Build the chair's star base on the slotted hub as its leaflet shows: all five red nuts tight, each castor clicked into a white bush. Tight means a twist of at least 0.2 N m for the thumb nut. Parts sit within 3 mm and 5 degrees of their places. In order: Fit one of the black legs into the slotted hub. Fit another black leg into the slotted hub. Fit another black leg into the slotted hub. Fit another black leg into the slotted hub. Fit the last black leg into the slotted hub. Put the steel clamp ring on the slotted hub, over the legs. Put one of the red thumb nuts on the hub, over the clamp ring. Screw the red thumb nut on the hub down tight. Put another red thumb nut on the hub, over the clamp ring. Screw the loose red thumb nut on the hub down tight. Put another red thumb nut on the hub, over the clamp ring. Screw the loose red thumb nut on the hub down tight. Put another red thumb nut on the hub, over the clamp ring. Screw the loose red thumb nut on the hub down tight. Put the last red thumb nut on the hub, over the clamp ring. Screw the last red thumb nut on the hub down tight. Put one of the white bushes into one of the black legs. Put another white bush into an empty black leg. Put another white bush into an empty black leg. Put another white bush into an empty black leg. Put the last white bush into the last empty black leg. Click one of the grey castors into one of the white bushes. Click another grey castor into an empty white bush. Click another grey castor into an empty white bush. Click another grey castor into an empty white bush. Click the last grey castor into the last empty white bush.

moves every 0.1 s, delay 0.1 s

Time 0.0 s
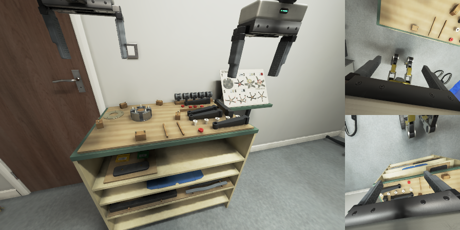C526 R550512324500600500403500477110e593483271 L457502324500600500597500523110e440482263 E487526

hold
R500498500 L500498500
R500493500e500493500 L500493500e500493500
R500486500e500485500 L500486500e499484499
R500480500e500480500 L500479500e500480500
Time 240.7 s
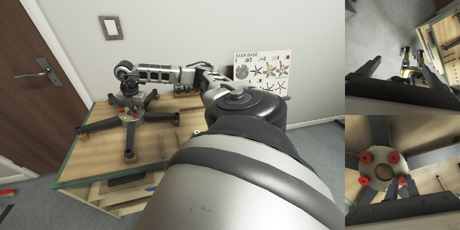C541 R462597352500600500597500475023e534548350 L419497209500600500550500587110e439476149 E440542

R500500500500532500500
R500500500500530500500
R500500500500519500500
R500500500500508500500
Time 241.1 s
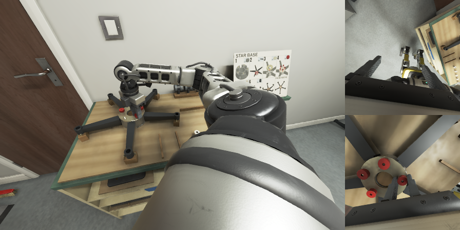C541 R462597352500600500577500436025e534549350 L419497209500600500550500587110e439476149 E440542

hold
hold
R500500500500501500511
hold
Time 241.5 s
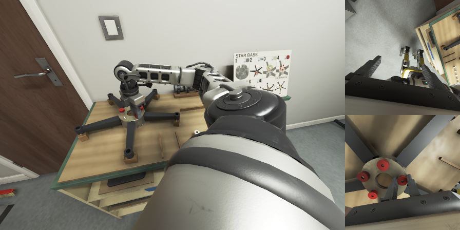C541 R462597352500600500576500435026e534549350 L419497209500600500550500587110e439476149 E440542

hold
hold
R500498500
R500490500
R504483502500499500500
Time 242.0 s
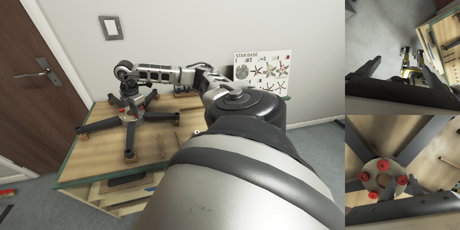C541 R462595352500600500575500434036e534548350 L419497209500600500550500587110e439476149 E440542

R520483509500495500500
R537488517500491500500
R549494523500489500500
R553498525499487500503
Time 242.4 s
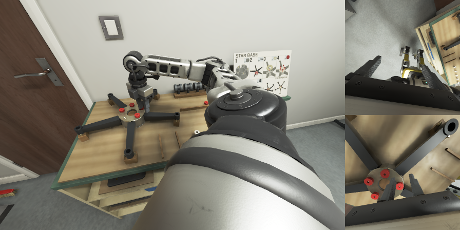C541 R476590358500600500582500443036e548542349 L420497209500600500550500587110e439476149 E440542

R555500525499485500500
R555500526500484500500
R555500526500483500500
R555501526500483499500
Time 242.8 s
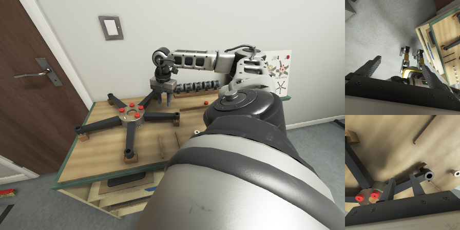C541 R500590369500600500593500464039e567531342 L419497209500600500550500587110e439476149 E440542

R555502525500482500500e529483480
R555504525500482500500e524486481
R555508526500483500500
R554513525500484499500
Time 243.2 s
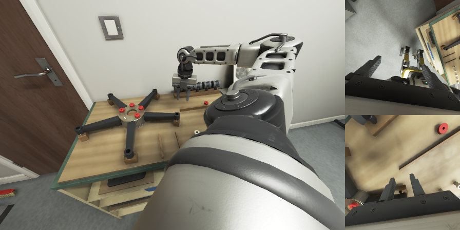C541 R522592379500600499599500487039e576526335 L419497209500600500550500587110e439476149 E440542

R553517525501485500500
R552520524501486500500
R549521522500487500500
R544521520500488500500
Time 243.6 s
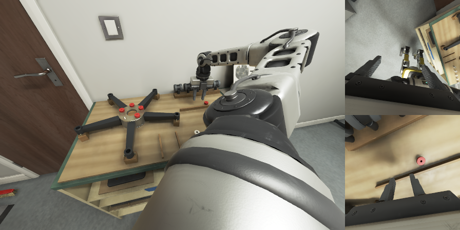C541 R545599390500600499600500508039e580522331 L419496209500600500550500587110e439476149 E440542

R533517516501491499500
R522511510501495499500
R510505505
R502502502500499500500
